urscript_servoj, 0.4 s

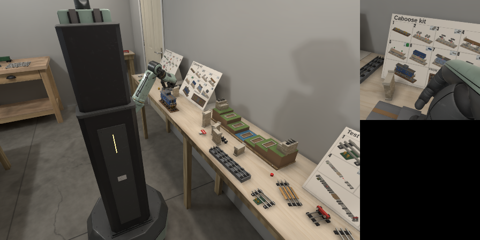R joints 80 10 133 17 -99 31, 274 -463 168, 51 -1 -86, -1 -100 1, 5, tips 20 40 148, 21 73 149, 8 54 78, -14 50 71. Torso joints 634. Base. Camera -1053 45 692, 79 -36 -50, -42 -91 -1
servoj([1.3906, 0.1784, 2.3246, 0.2915, -1.7216, 0.5338])
rq_move(245)
set_thumb([0.020, 0.040, 0.148])
set_index([0.021, 0.073, 0.149])
set_middle([0.008, 0.054, 0.078])
set_ring([-0.014, 0.050, 0.071])
set_torso([0.634])
set_base([0.000, 0.000, 0.0000])

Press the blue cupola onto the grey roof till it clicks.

servoj([1.4660, 0.1962, 2.4287, 0.3571, -1.8544, 0.5321])
rq_move(154)
set_thumb([0.019, 0.012, 0.149])
set_index([0.020, 0.101, 0.150])
set_middle([0.008, 0.053, 0.090])
set_ring([-0.014, 0.048, 0.079])
set_base([0.000, 0.000, -0.0003])
